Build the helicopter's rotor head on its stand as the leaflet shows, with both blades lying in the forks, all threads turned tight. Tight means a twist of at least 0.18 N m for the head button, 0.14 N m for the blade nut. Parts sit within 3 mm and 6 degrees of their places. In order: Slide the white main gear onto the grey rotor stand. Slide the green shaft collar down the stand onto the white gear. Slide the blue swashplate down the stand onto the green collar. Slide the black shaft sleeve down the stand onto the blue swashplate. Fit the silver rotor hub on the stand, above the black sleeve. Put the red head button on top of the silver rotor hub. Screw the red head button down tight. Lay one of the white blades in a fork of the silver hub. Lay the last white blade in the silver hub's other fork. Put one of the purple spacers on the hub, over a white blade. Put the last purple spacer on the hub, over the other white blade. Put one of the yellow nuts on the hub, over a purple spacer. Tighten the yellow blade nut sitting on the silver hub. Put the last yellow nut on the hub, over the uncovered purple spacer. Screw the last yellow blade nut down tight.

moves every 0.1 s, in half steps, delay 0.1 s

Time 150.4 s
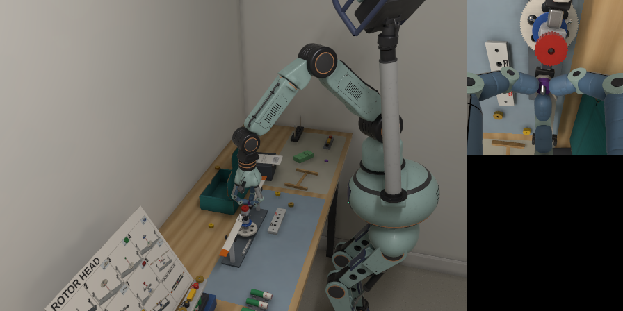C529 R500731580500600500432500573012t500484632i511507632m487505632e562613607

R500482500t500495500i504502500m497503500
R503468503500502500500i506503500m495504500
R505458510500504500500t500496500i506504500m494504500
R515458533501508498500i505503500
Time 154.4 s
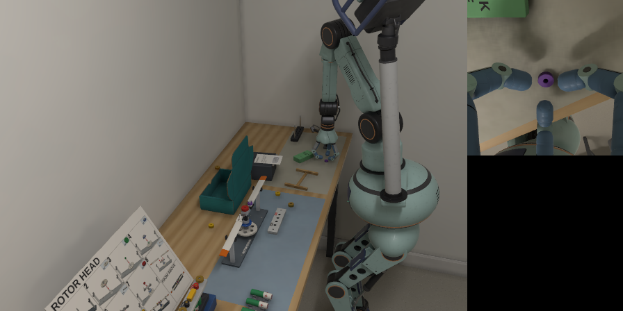C529 R591757697500600500599500511029t500477633i519511633m480511632e592609674

R500514500t500503500i498499500m503499501
Rt500502499i497498499m502499499
Rt500499500i500500501m499500500
R500500500t500502499i497498499m502498499
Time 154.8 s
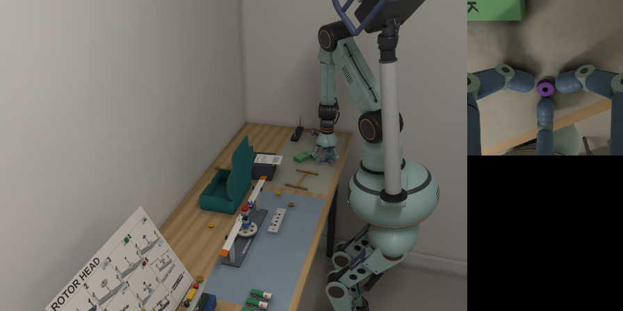C529 R591760697501600500599499511024t500480632i517510632m482510632e590612678

Rt500504500i496498500m503498501
hold
Rt500504501i496498501m504498501
Rt500504500i496498500m504498500
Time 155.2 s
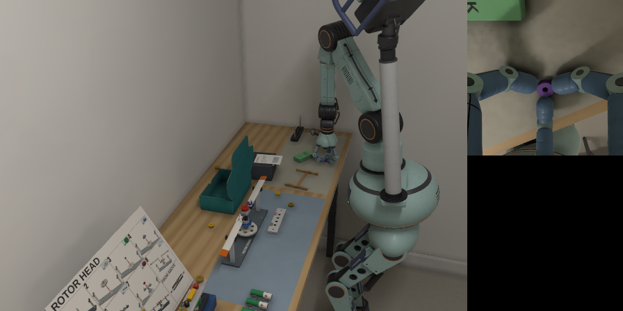C529 R591760697501600500599499511017t500483632i513508632m485508633e590612678

Rt500504500i496497500m505498500
Rt500500499i499499499m501500499
Rt500501498i497498497m504498497
Rt500502498i495497496m505497496
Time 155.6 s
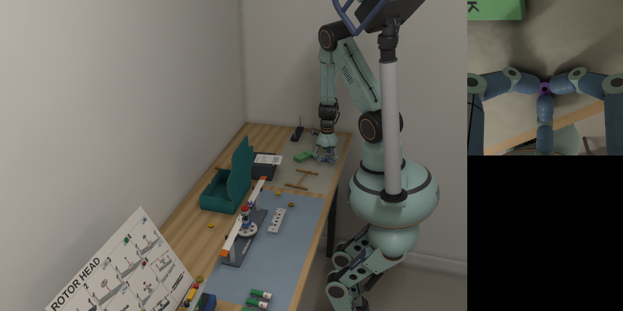C529 R591759697501600500599499511013t500485632i512507633m487508633e590612677

hold
Rt500503498
Rt500504498i495497497m505497497
hold
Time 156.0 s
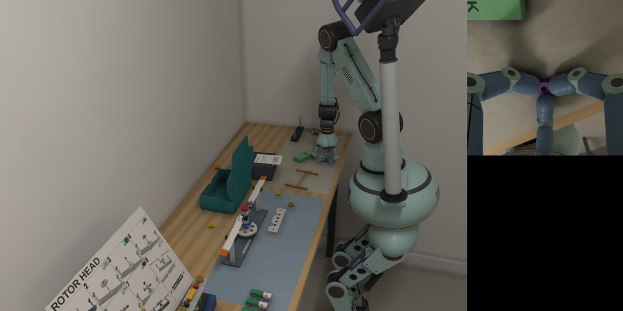C529 R591759697501600500599499511012t500485632i511506632m487507632e590612677

hold
R500496500500492500500
R500490500500484500500
R500478500499472502500
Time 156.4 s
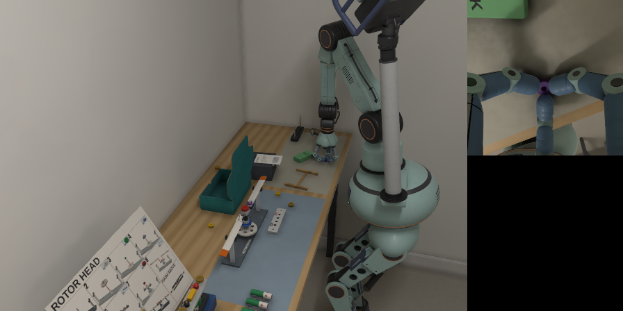C529 R591759697501600500599499515012t500485632i511506632m487507632e591612677

R498464499499460502500
R490446492500450500500
R477432481500440500500
R456428463500432500500
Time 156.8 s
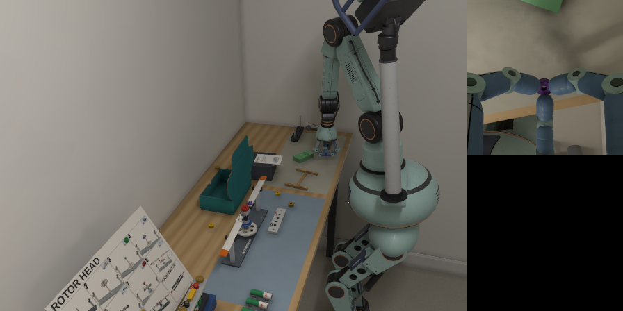C529 R590749696500600500589500546012t500485632i511506632m487507632e593606670

R437430445498426499500
R424444434498424499500
R416456427497424501500
R411468423497424501500
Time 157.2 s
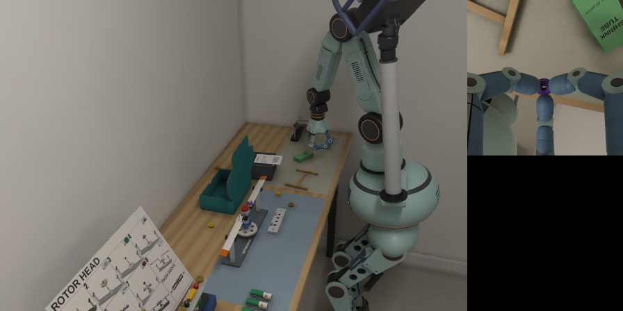C529 R576735683501600501551499586012t500485632i511506632m487507632e596596651

R408476419497422501500
R407482417497422501500
R408484415497424501500
R410486414497426501500
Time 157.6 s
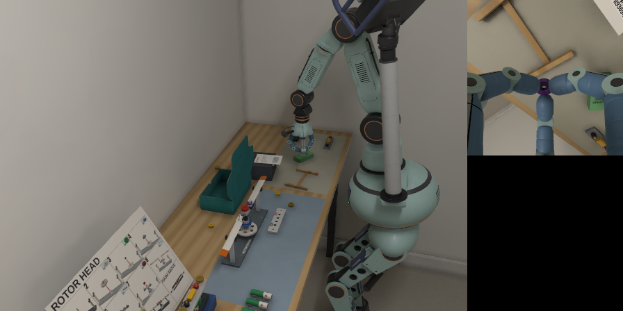C529 R557730665501600501494499600012t500485632i511506632m487507632e595594640

R412486410497428503500
R413488406497430503500
R415488401497430501500i494497496m505496497
R418486397497434501500
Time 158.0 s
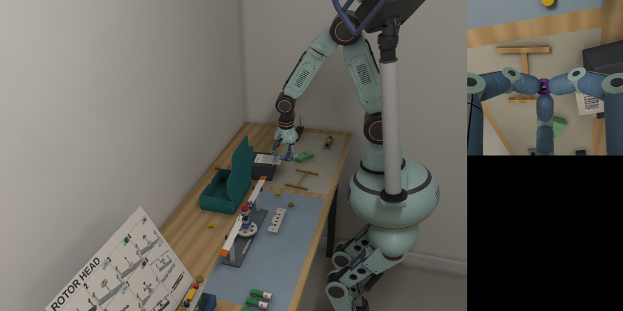C529 R538727646500600501443499582012t500485632i511506632m487507632e590595634

R422486394496440500500
R425488391496442500500
R428488388497444501500
R432486383497446501500
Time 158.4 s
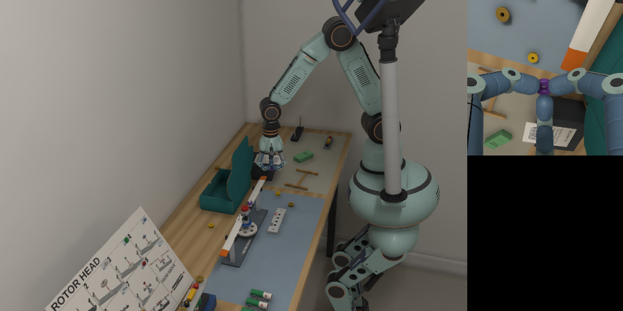C529 R522723623500600501413500548012t500485632i511506632m487507633e583597628

R437488383497448501500
R441488382497452501500
R442488379498456499500
R444490379498460499500
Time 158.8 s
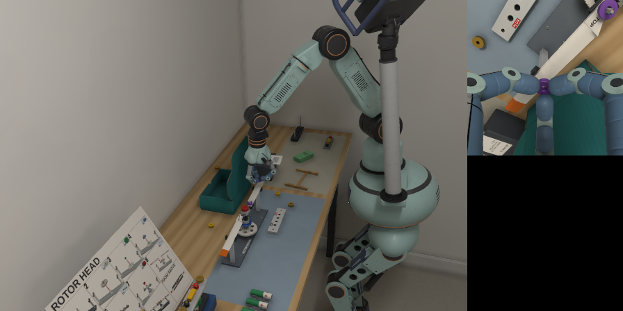C529 R508720597500600501401500512012t500485632i511506632m487507633e574602618

R444494381497462501500
R447498389497468501500
R454504400497474501500
R464512419497480501500
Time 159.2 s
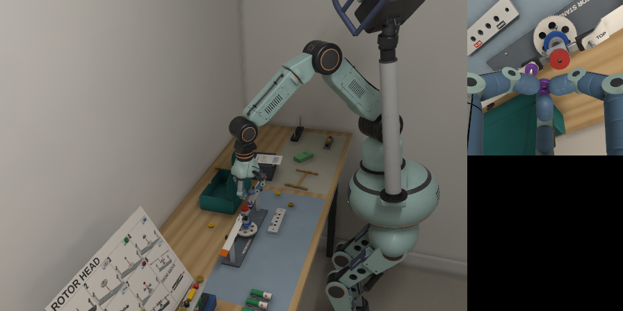C529 R497719572500600501401500486012t500485632i511506632m487507633e565611606

R473516441500488500500
R483518466500492500500
R491518484
R498510495
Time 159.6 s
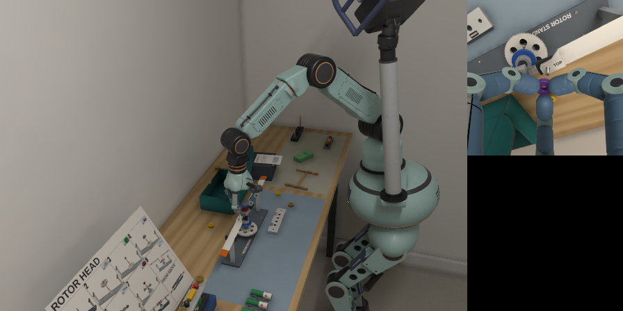C529 R492722561500600501403500477012t500485632i511506632m487507633e559619598

R501504498497500501500
hold
hold
hold
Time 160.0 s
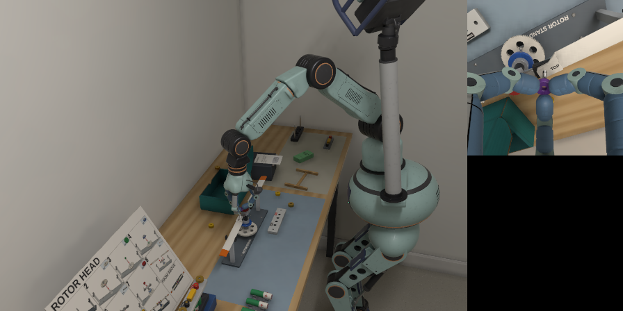C529 R492723560500600500403500477012t500485632i511506632m487507633e559619598

R500504500
R500508500
R500508500
R501508498
R501508498
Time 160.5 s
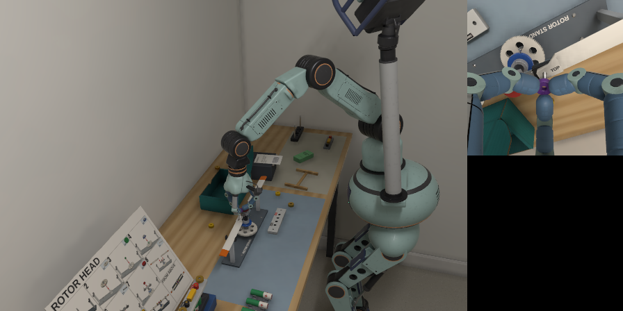C529 R492724560500600500403500477012t500485632i511506632m487507633e558620598

R500508500i495497497m505495496
R499508502
R497506503
R497506503
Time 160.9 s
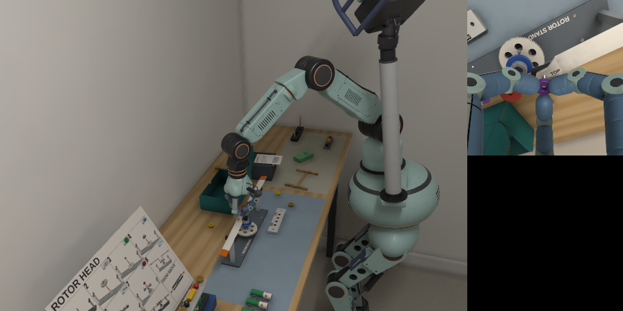C529 R492726560500600500403500477012t500485632i511506632m487506633e558621597

R497506501
R500506500
R500506500
R502508501
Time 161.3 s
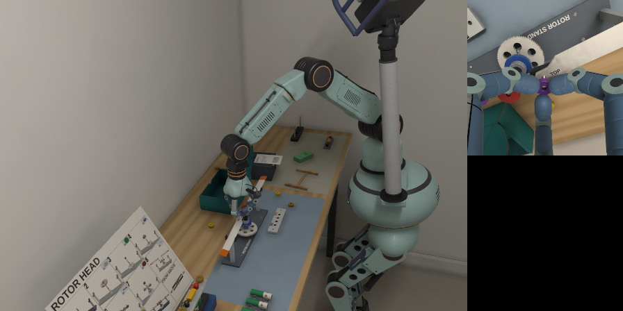C529 R491727561500600500403500477012t500485632i511506632m486505633e557621597

R500510500m506498496
R500512500
R500512500
hold
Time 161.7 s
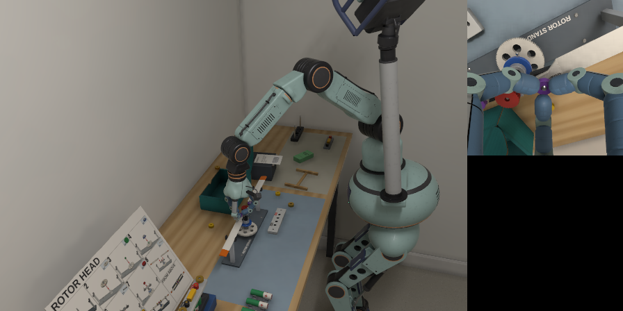C529 R491729561500600500403500477012t500485632i511506633m487506632e557622597

R500502500
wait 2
Rt500502499i497498498m503499498
R500496500t500500499i499500500m501500500
R500490500t500498500i502501500m498501500
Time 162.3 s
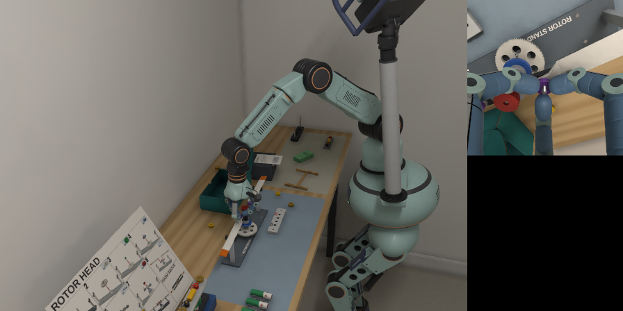C529 R491730561500600500403500477012t500485632i511506633m487506632e556622597

R500482500t500495500i504502500m496502500
R497464503i507504500m495503500
R494444511502498501500t500496500m496504500
R487424523502494501500t500495500i506504500m495504500
